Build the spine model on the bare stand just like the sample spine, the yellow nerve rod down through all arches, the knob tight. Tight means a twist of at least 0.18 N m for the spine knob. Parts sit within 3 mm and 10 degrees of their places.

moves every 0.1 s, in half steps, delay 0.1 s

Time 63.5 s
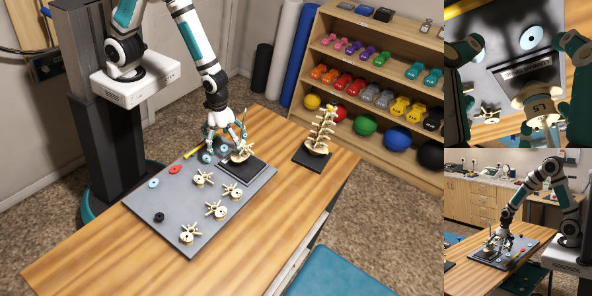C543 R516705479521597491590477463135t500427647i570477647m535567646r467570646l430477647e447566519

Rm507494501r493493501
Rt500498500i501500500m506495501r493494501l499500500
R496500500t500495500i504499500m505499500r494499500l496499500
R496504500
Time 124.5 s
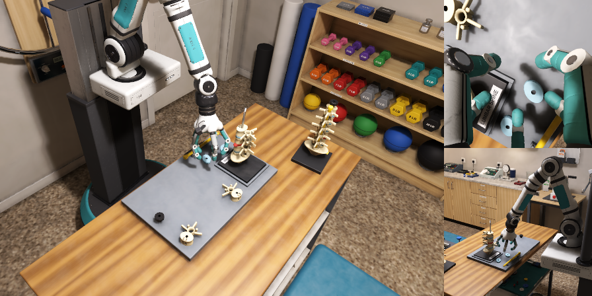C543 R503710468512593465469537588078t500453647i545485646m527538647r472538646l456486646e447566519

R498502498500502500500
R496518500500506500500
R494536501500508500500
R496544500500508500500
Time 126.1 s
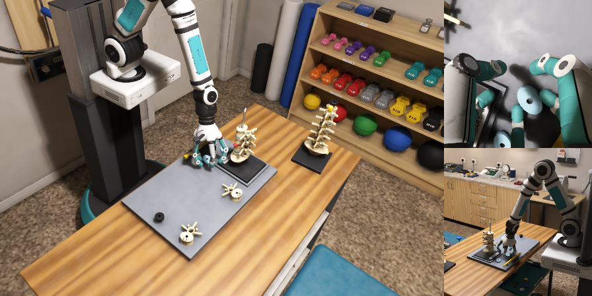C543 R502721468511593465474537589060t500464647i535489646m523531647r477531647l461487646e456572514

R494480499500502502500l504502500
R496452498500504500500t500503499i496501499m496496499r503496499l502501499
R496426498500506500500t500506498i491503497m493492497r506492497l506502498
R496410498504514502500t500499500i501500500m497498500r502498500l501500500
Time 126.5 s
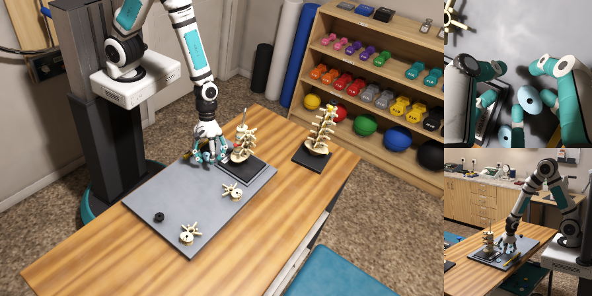C543 R502714468510593465476537590058t500465646i533489646m523530647r477530646l465489646e452569516

R494404497508522503500i503499501l500500501
R498400496510528501500t500496501r502503501
R500398498510530501500
R506396497510534501500m497501500
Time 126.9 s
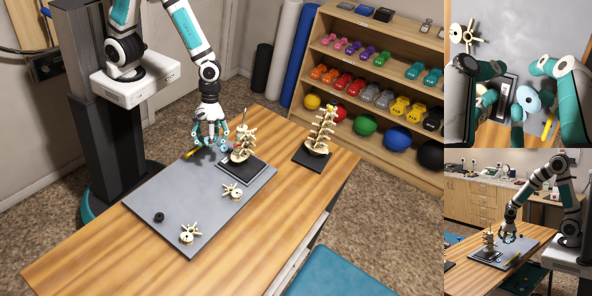C543 R501694468504595469491532594058t500464646i534489646m523529647r477529647l466489646e439563524

R512396497510536501500r503501500
R520400496512538501500
R528404497512538501500m497500499
R536408496512540499500m496499499r504500499
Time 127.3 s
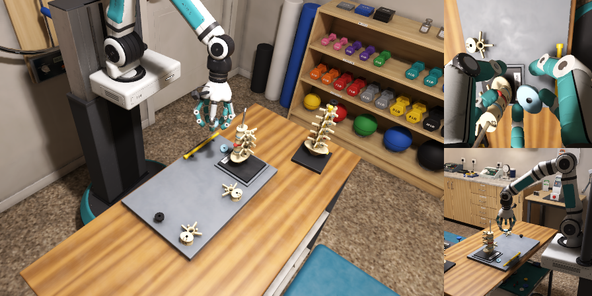C543 R504672468496597476516524596059t500464646i534489646m523530647r477530647l466489646e432561528

R544412497512542497500
R552418498512542497500r504499499
R560426499511542495500r504499499
R562436499511540495500m495499499
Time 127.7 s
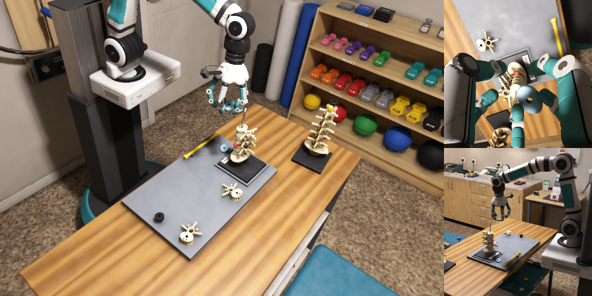C543 R515654468493599486545515588059t500464646i534489646m522530647r478530647l466489646e435561527

R560448499509536495500
R538468500506522495500
R512488501r505498498
hold
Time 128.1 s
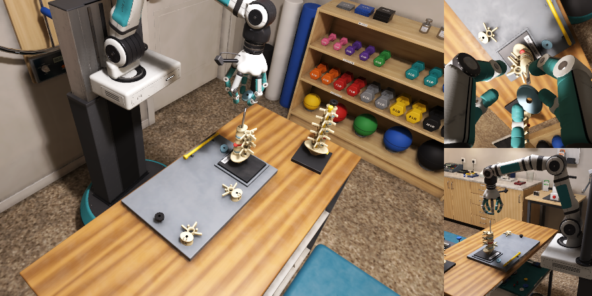C543 R526646468494600493563509577058t500464646i534489646m522530647r478530647l466489646e442564523

Rm494498498
Rr505499499
hold
hold
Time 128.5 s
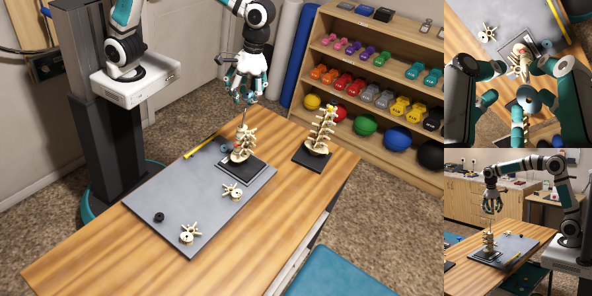C543 R525646468494600493563509577057t500464646i534489646m522529646r478529646l466489646e442564523

Rr506499499
R498502500494502505500
R498508502487504510500m494499499
R501514506479504514500
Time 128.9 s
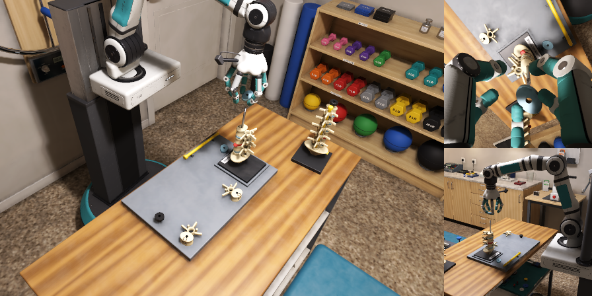C543 R525646468492599490563513577057t500464646i534489646m522529646r478529646l466489646e443564523

R501518506474502519500r507499499
R501522506474502519500
R501524506477502515500
R498526504487502510500
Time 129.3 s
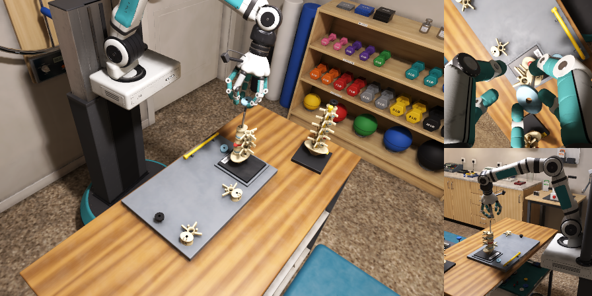C543 R526650469479594474562534571057t500464646i534489646m522529647r478529647l466489646e447565524

R498522500r507499499
R498518500m493499499
R498512500
hold
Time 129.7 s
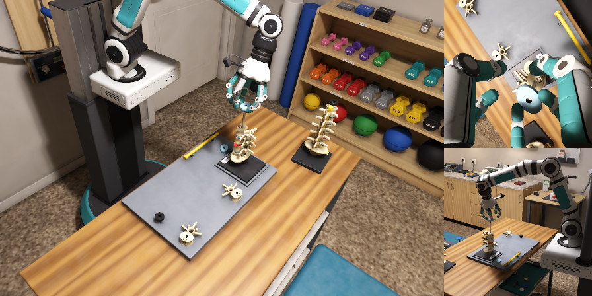C543 R526655469476592470561538569058t500464646i534489646m522530647r478529647l466489646e450566524

hold
Rr508499498
hold
R496500498
R496506498m492498498
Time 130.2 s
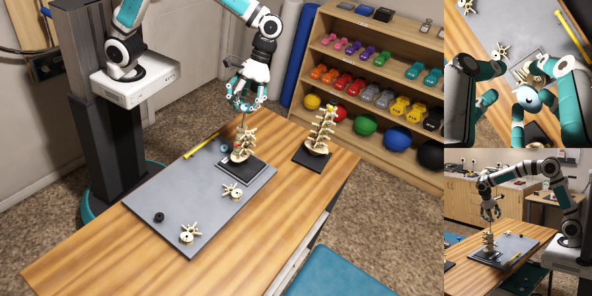C543 R526656469476592470561538569057t500464646i534489646m522530647r478529647l466489646e451567524

R496512500
R496516500
R496514500
R496508498
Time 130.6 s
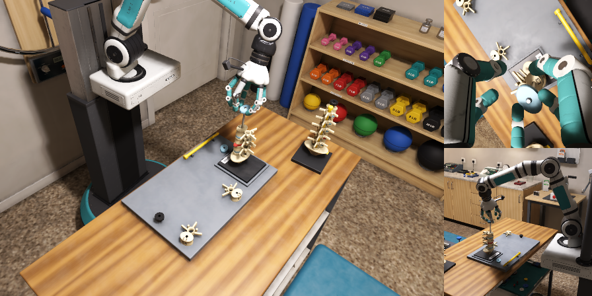C543 R526658469476592470561538569057t500464646i534489646m522529647r478529647l466489646e451567524

hold
hold
Rm491498498r508499498
R498500500
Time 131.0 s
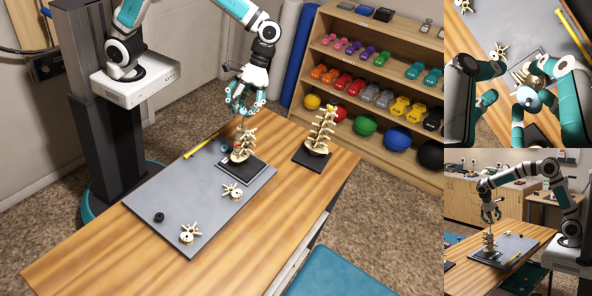C543 R526659469476592470561538569057t500464646i534489646m522529647r478529647l466489646e451567524

R498514500
R498532498r509499498
R498550498
R496562498
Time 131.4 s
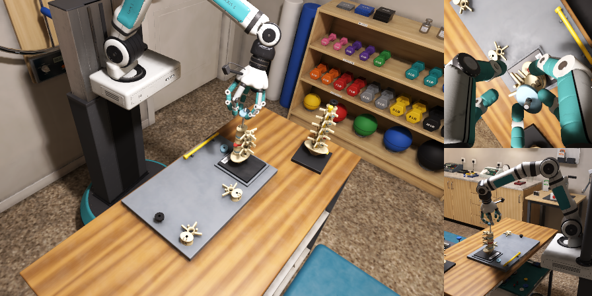C543 R526663469476593470561538570057t500464646i534489646m522529647r478529647l466489646e453568523

R496554500
R496540500
R496526500
R496518498t500498500i503499500m492500497r508501498l498499500
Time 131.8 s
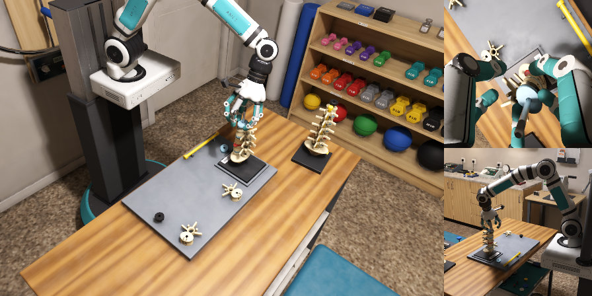C543 R526674469476592470561538569057t500464646i534489646m522529647r478529647l466489646e456570522

Rt500494500i506498500m495504498r505504499l494498500
R493498495t500491500i509497500m497508498r503508499l491497500
R491494493t500490500i510497500m500512499r499512499l489497500
R489492491t500489500i511496500m504514499r496514499l489497500
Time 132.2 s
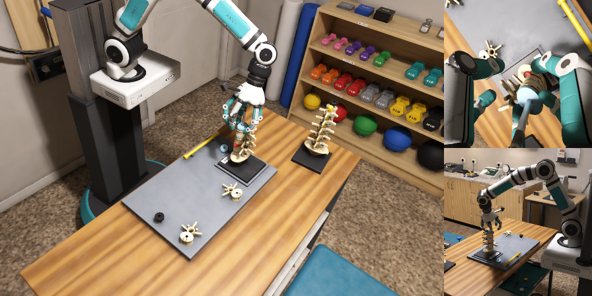C543 R526676469476593470561538569065t500458646i539487647m522532646r478533646l461487647e457570521

R489490489t500489500i511496500m508515499r493515499l489497500
R489488489t500489500i512496500m511515499r489514499l489496500
R489488489t500490500i510497500m510507501r490507501l490497500
R489490489t500494500m507501502r493501501
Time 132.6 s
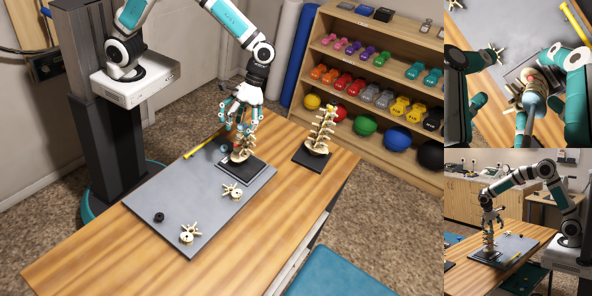C543 R524675467476593470561538570097t500445646i552483647m529549645r471549645l448483647e455569521

R491492493
hold
hold
hold
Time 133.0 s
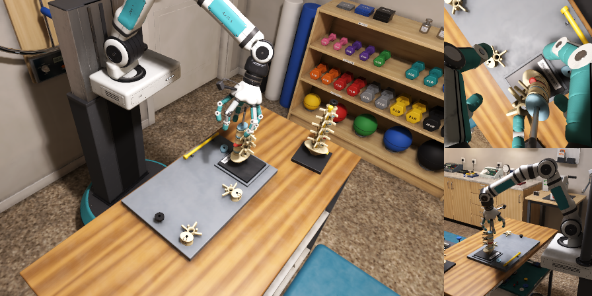C543 R522673465476593470561538569107t500439646i558481647m536550647r464550646l442482647e454569521

R481488478
R469482453502494498500
R474494426508474495500
R490514411513454492500t500502500i498501500m499498500r501498500l502500500
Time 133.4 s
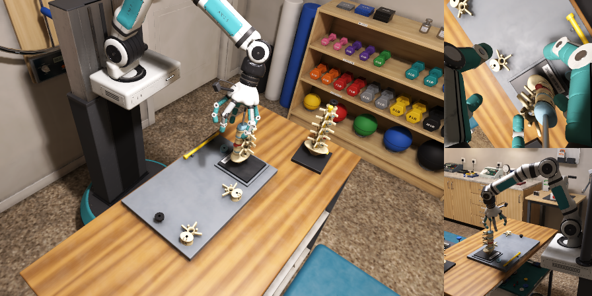C543 R519672459478593471559536572107t500439646i558481647m536550647r464550646l442482647e452568520

R503534405517444490500t500505500i495502500m498496500r503495500l505501500
R512544410519440492500
R515552418519438494500t500503500m498497500
R520558425520438496500t500506499i491503499m494492499r505492499l509503499
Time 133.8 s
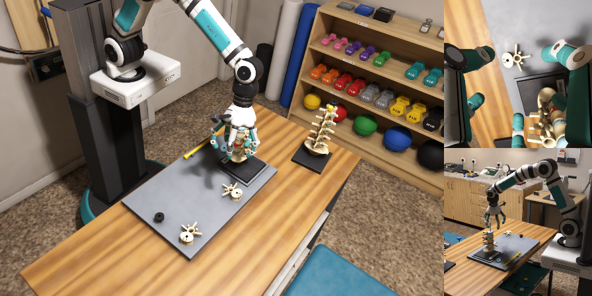C543 R521679440494597478525523594099t500443646i554483647m534547647r467546646l446482647e452571511

R523568435520438498500t500501500i499500500m499499500r500499500l501500500
R526576445520438500500t500499500i501499500l499500500
R529582454520438502500
R532584462519440504500
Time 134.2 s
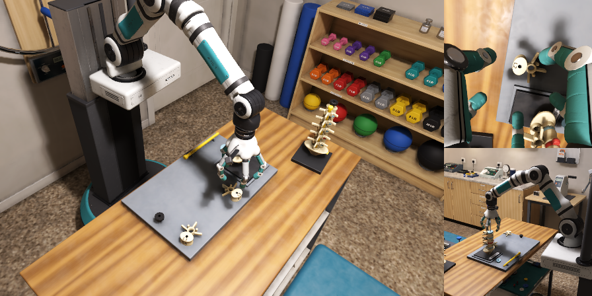C543 R526695427501600493481507598094t500445646i552483646m532544647r468544646l448483646e460582496

R529582473517446506500i501500500
R524570483513456507500
R513542494506474503500
hold
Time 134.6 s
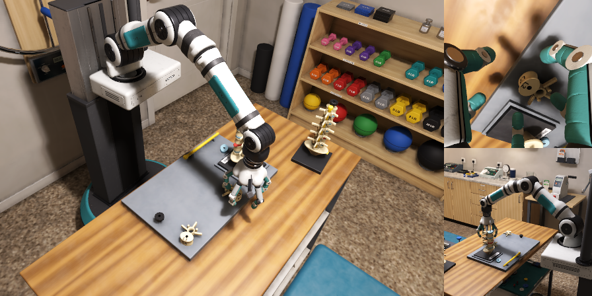C543 R533711422497600505447494585096t500444646i553483646m533545647r467545646l447483646e470600484

hold
hold
hold
hold
R500498500
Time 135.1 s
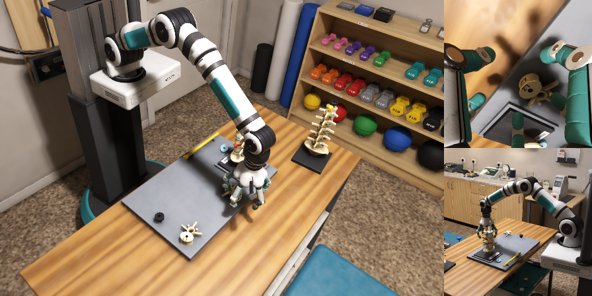C543 R533711422497600504446495584096t500444646i553483646m533545647r467545646l447483646e471602484

R500498500
hold
hold
R498518502
R496536502
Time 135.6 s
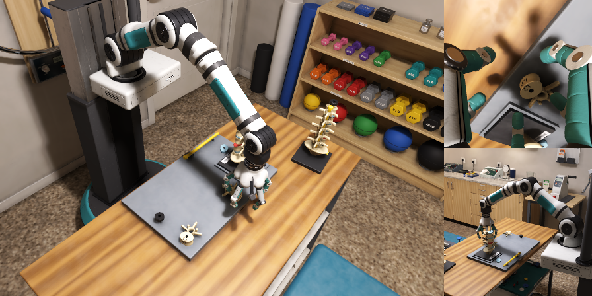C543 R533711422497600504446495584096t500444646i553483646m533545647r467545646l447483646e471602483

R496546502
R496540500
R498528500
R498516500t500502500i498501500m499499500r501499500l502500500
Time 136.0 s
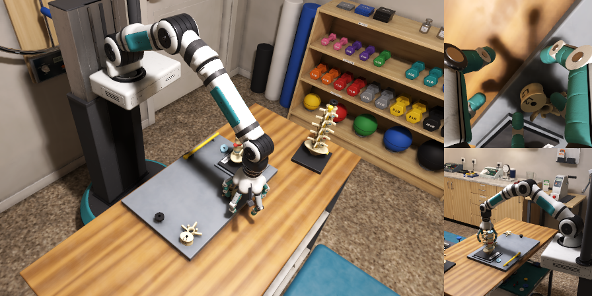C543 R533720422497600504446495584096t500444646i553483646m533545647r467545646l447483646e472606482

R498506500t500505500i495502500m497496500r503496500l505502500
Rt500509500i492503500m495493500r505493500l508503500
Rt500511500i490503500m494491500r507491500l510503500
Rt500502500i497501500m498497500r502498500l503501500
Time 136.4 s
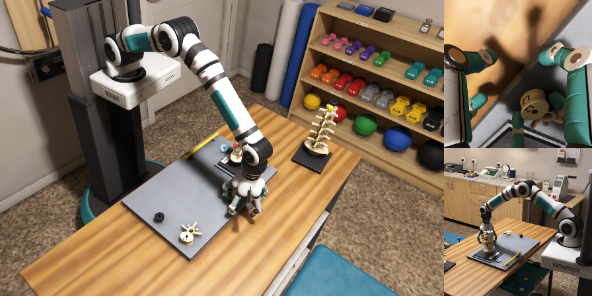C543 R533723422497600504446495584088t500449646i549484646m530542647r470542646l451484646e473607481

Rt500505499i492502498m495493498r505494498l508502498
Rt500507498i488504497m492490497r508490497l512504497
Rt500510498i486504496m490488496r509488496l514505496
Rt500510498i487504497m489489496r510488497l513504497
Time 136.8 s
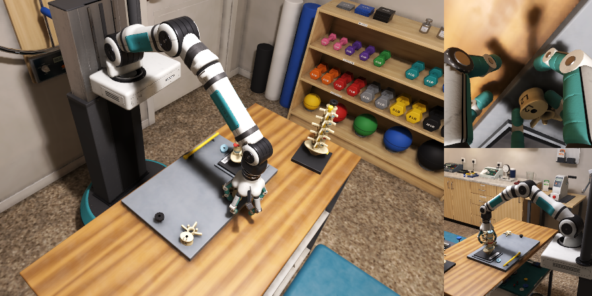C543 R533723422497600504446495584072t500456646i540487645m527534646r473535645l460487645e473607481

Rm489492497r510492497
Rt500495503i509497504m500506503r501506503l491497504
Rt500492503m501508503r500508503
Rt500493502m500509502r500509502
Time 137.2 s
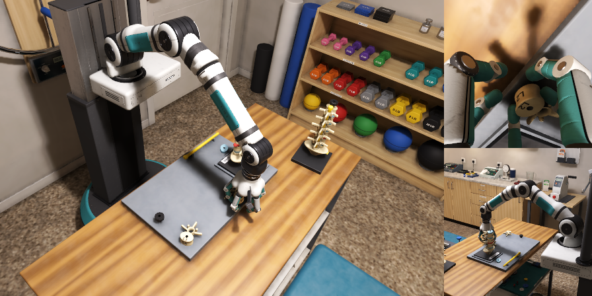C543 R533723422497600504446495584059t500464644i529490643m527527645r473527645l471490643e473607481

Rm498507501r503507501
Rm496505500r504506500
hold
Rm495501500r504501500
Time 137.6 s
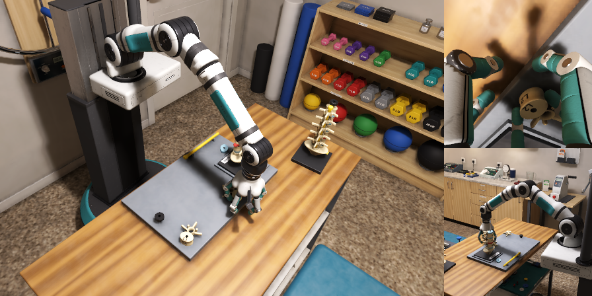C543 R533722422497600504446495584074t500457646i540487647m528537648r473537647l460487647e473607481

R498496502r505499500
R498490502m495499499r505498499
R498472500m494498499r506497499
R498450500500506500500m494497499r506496499
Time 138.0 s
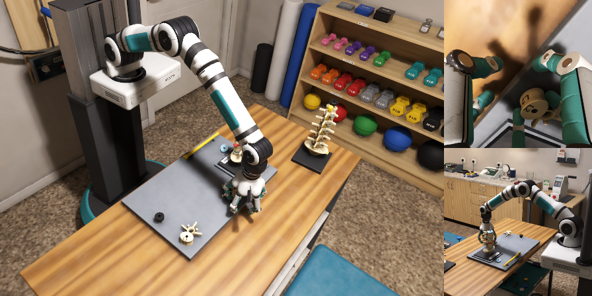C543 R533722422497600504446495584076t500457646i540487647m527539648r473539648l460487647e473607482

R492428503502524500500m494496499r506496499
R487420508502542500500m493496498r506496498
R483422508502556502500m493496498r507496498
R479430512502564502500m492497498
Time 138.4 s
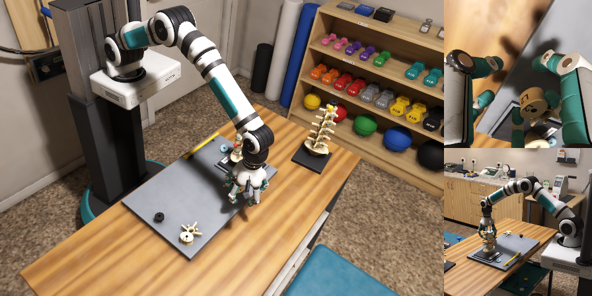C543 R531709423498600505461495592073t500457646i540487647m527536647r473536647l460487647e469599484

R479432514504566502500m492497498r508497498
R478432517504566500500
R478432519502566500500
R478434523502568500500r509498499
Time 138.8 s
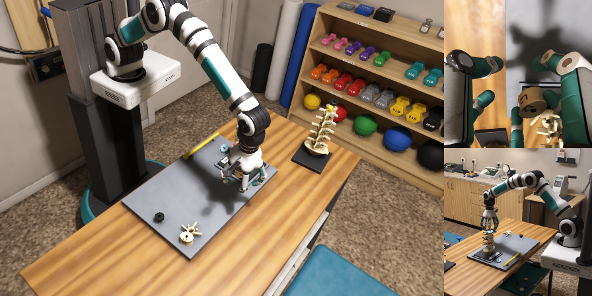C543 R528694426501600507507492599071t500457646i540487647m527535647r473535647l460487647e463589489

R481434526504568500500m491498499
R481436530504566500500
R482438536504566500500
R482442540502566500500m490498498r510498498
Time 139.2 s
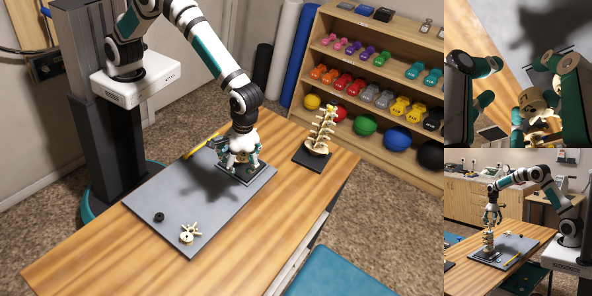C543 R524681431505600508554491584071t500457646i540487647m527534647r473534647l460487647e456580496

R485444546502566498500
R487448550502566498500
R490450555502568498500m489498498r511498498
R493454559502568498500
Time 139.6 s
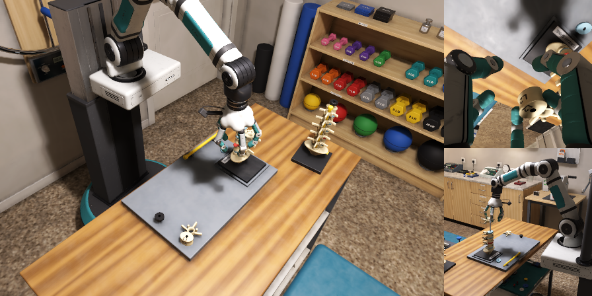C543 R521669440510599505587489548070t500457646i540487647m526534647r473534647l460487647e448571506

R493456563502566498500
R495460567502566498500m489499498r512498498
R499462566502568498500
R504462568502568498500m488499498
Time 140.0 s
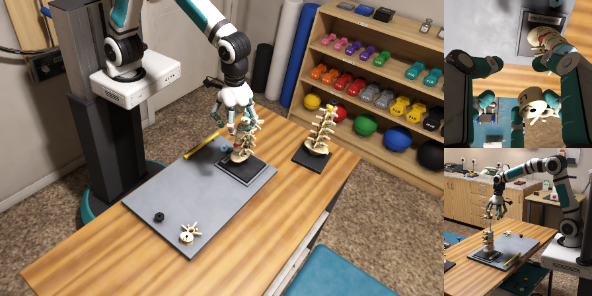C543 R520660454513599499599487501070t500457646i540487647m526534647r473534647l460487647e440564517

R506462568500566498500
R508464568500566496500r513498497
R510464567500568496500
R511464563500566498500m487499498
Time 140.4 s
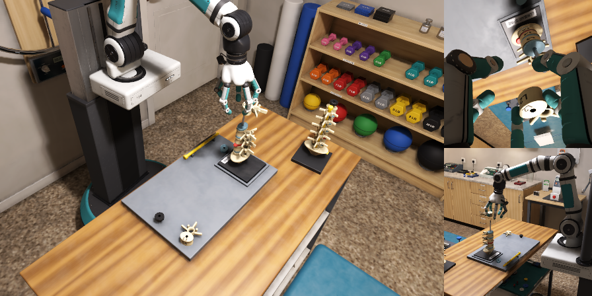C543 R522653468513599492587485453070t500457646i540487647m526534647r473534647l460487647e433561527

R510468553500556498500
R508474539500544498500r514498498
R502486522502526500500
Rm486499497
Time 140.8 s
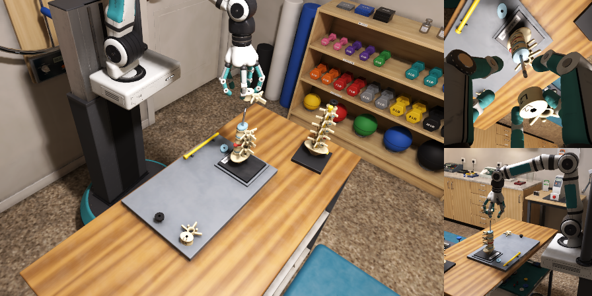C543 R524646479510599487561483422070t500457646i540487647m527535647r474534646l460487647e429560531

Rr514498497
R498498498
Rm485498497r515498497
R498508500498504498500
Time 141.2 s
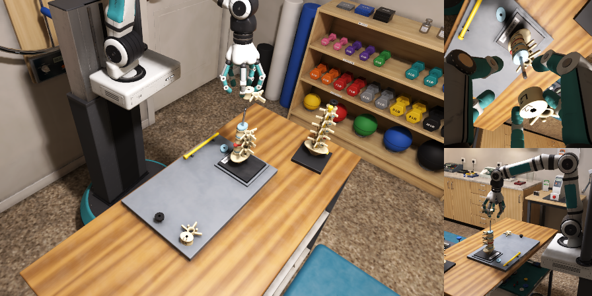C543 R525646480509599487558484420071t500457646i540487647m526535647r474534647l460487647e430560531

R498526502498510498500
R498540502500514500500r515498496
R500544500500512500500m484498497
R498536500500508498500r516499496
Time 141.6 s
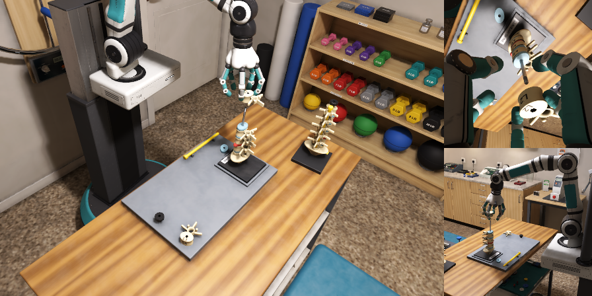C543 R525651481509599486552483416071t500457646i540487647m526535647r474534647l460487647e431560531

R496524500
R498512498
R498508498m483498496
R498504498r516498497
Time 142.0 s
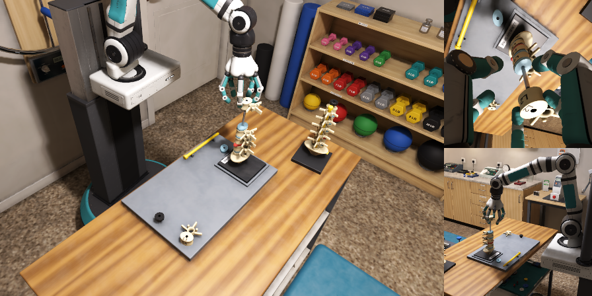C543 R525657481509599485549483415071t500457646i540487647m527535647r474535646l460487647e433561530

hold
Rm483498496r517498497
hold
Rm482498496
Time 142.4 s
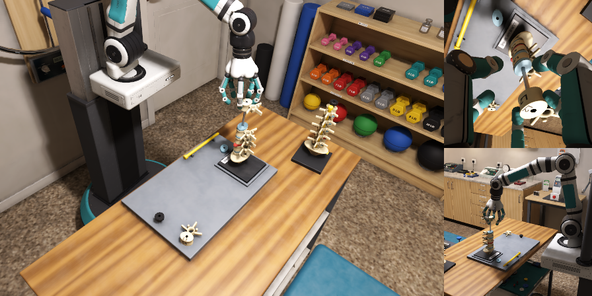C543 R525658481509599485549483415071t500457646i540487647m526535647r474535647l460487647e433561530

Rr518497496
Rr518496496
R496498498
hold
Rm482498496r519496496
hold
Rm481498496r519495495
R496500498
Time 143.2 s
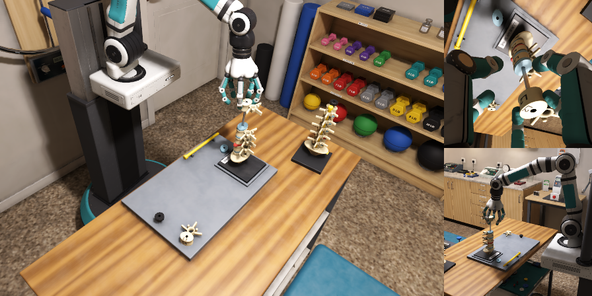C543 R525658481509599485549483415071t500457646i540487647m526535646r474535647l460487647e433561530

R496506500
R496512500r520495495
R496516500
R496514500m480497496
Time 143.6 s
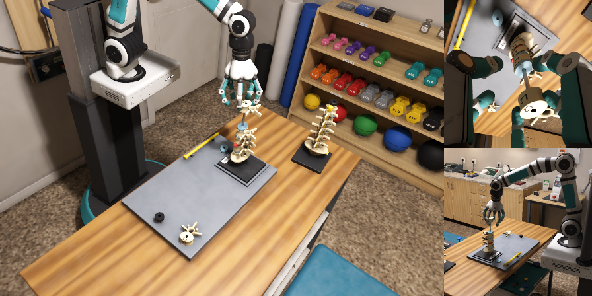C543 R525660481509599485549483415071t500457646i540487647m526535647r474535647l460487647e433561530

R498508500
hold
hold
Rm479497495r520495495
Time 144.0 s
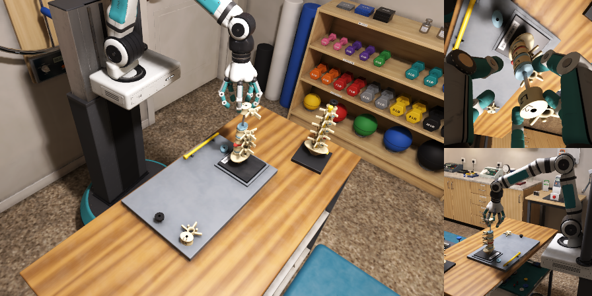C543 R525662481509599485549483415071t500457646i540487647m526535647r474535647l460487647e434561529

R496502498
R496522498r521495495
R496544500m479496495
R498558500
R498556498m478496494
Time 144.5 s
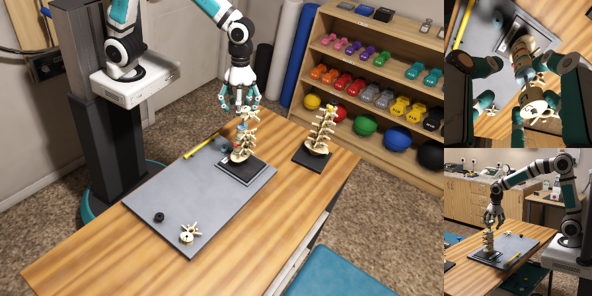C543 R525667481509599485549483415071t500457646i540487647m526535647r474534647l460487647e436561529

R496542498
R496524500t500498500i503499500m479498494r520497495l498499500
R494510503t500495500i506498500m481501495r518501495l494498500
R492502505t500491500i509497500m484505496r515505496l491497500
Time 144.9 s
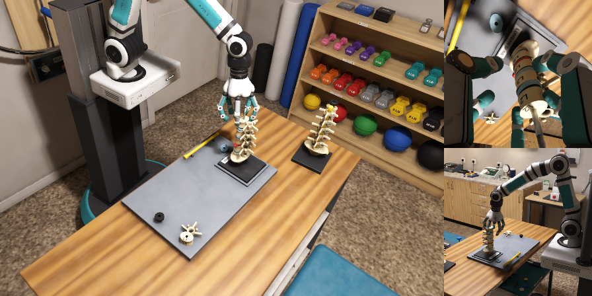C543 R525676481509599485549483415071t500457646i540487647m526535647r474534647l460487647e440563527

R491500509t500489501i510497500m486508497r512509497l489497500
R491500511t500489500i511497500m490511497r509511498l489496500
R491500511t500489500i511496500m493512498r505512498l489496500
R489500511t500489499i512496499m496514498r502514498l489496499
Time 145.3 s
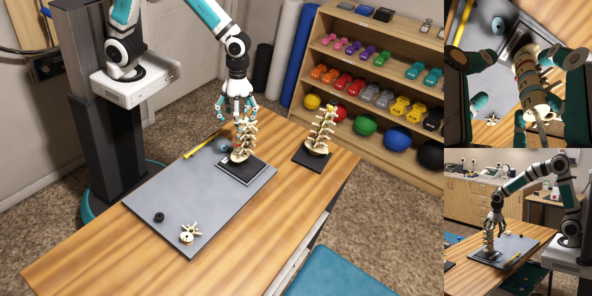C543 R524677483509599485549483415089t500445647i551483647m527544646r474544646l449483647e439562527

R489500511t500490500i510497500m498515499r501516499l490497500
R491498509m500513499r499513499
R492498505m502509500r497509500l496499500
Rm505503500r495504500
